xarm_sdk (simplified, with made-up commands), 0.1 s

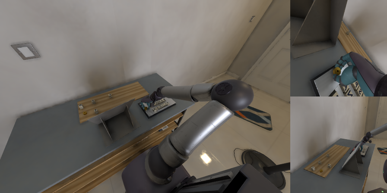R 435 -149 791, -1 0 -100, 85 53 -1, 19, tips 15 28 124, 23 63 125, 6 62 126, -9 41 57, -21 41 52. Base. Head -31 44. Camera 11 110 1410, 61 -36 -70, -51 -86 0
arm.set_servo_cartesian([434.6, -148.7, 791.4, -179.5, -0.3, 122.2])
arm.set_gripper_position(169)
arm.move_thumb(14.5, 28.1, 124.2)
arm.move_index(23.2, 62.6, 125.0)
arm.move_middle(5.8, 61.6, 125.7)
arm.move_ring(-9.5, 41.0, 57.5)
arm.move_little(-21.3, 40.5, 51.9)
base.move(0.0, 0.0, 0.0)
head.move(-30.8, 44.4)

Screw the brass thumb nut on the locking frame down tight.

arm.set_servo_cartesian([434.3, -148.6, 791.0, -179.8, 0.0, 95.2])
arm.set_gripper_position(36)
arm.move_thumb(17.4, 48.8, 117.5)
arm.move_index(21.9, 54.3, 122.6)
arm.move_middle(5.6, 51.6, 121.1)
arm.move_ring(-10.0, 41.5, 56.6)
arm.move_little(-20.9, 40.4, 52.1)
base.move(0.0, 0.2, 0.0)
